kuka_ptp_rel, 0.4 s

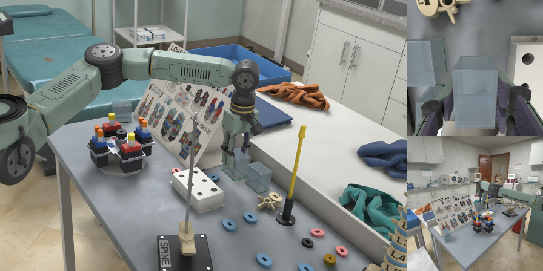R joints -40 105 93 77 75 90 50, 829 9 109, 1 0 -100, -100 -6 -1, 40. Torso joints 617. Base. Camera 165 -917 788, 45 75 -48, 88 -47 8

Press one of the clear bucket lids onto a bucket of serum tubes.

PTP_REL {A1 -12.62, A2 4.02, A3 -5.08, A4 8.57, A5 -3.59, A6 2.79, A7 2.79}
GRIP(29.0)
